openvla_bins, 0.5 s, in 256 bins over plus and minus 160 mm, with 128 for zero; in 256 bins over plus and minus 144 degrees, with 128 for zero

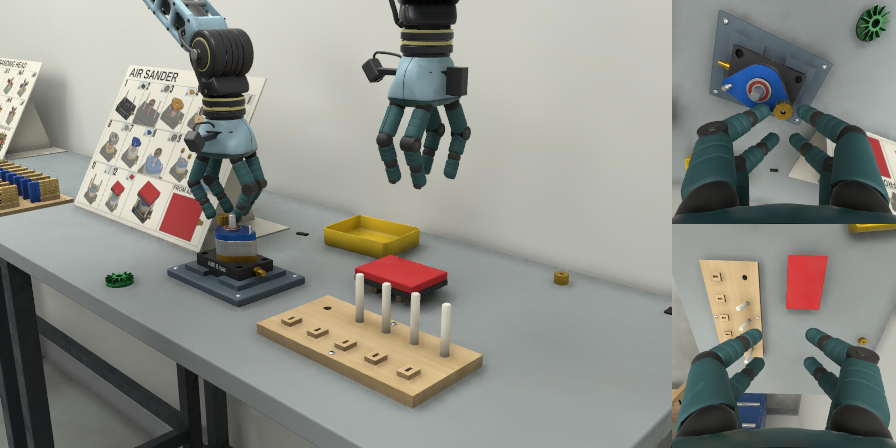R 104 -65 855, 0 96 29, 68 -22 70, 44, tips 18 -30 131, 19 30 131, -19 31 131, -19 -31 131. L -155 -23 1045, 1 96 29, -92 -11 38, 27, tips 19 21 130, 19 -22 130, -19 -13 131, -19 14 131. Base. Camera 1258, -1 -96 -29

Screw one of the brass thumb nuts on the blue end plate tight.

128 128 128 128 128 128 101 128 128 128 128 128 128 128 128 128 128 128 128 121 127 128 128 103 121 60 128 126 128 128 131 129 128 127 128 128 129 128 128 128 128
